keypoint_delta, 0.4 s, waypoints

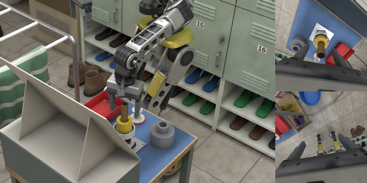R -197 901 1644, 0 100 0, -58 0 81, 110. L -8 985 1180, 0 100 0, -93 0 36, 77. Camera 1147, 2 61 79, 100 -4 0

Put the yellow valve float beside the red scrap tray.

R500500500 L501542500499500499499500499
